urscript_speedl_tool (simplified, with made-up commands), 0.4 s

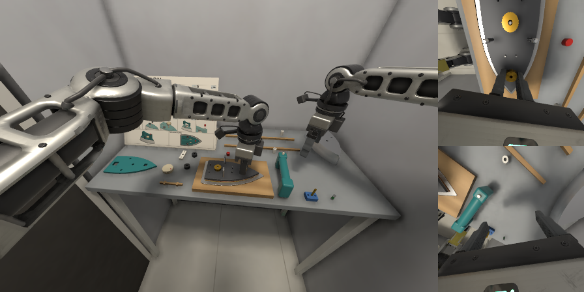R 308 299 386, -1 100 0, 72 0 70, 99. L 84 363 344, -1 100 -1, 34 1 94, 22. Base. Camera 411, 0 61 79, 100 0 0

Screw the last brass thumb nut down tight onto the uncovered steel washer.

right: speedl(in_tool([0.000, 0.000, 0.000, 0.00, 0.00, 0.00]), a=5)
right: rq_move(24)
left: speedl(in_tool([0.001, 0.001, 0.000, -0.01, 0.01, 2.08]), a=5)
left: rq_move(212)
set_base([0.000, 0.000, 0.000])
